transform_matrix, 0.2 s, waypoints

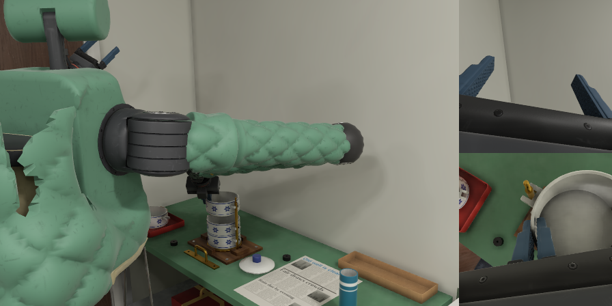R 706 19 180, 56 19 -80, 34 -94 1, 6. L 655 376 732, 71 -36 60, -20 -93 -32, 110. Camera -752 -838 819, 85 45 -27, 45 -89 -3
right matrix: 0.756 0.335 0.562 0.706 0.275 -0.942 0.192 0.019 0.594 0.010 -0.805 0.180; gripper: 0.006
left matrix: -0.673 -0.200 0.712 0.655 -0.108 -0.926 -0.363 0.376 0.731 -0.321 0.602 0.732; gripper: 0.110

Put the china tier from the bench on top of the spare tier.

right matrix: 0.753 0.335 0.566 0.706 0.278 -0.942 0.188 0.019 0.596 0.016 -0.803 0.159; gripper: 0.000
left matrix: -0.673 -0.200 0.712 0.655 -0.110 -0.925 -0.363 0.376 0.731 -0.322 0.601 0.732
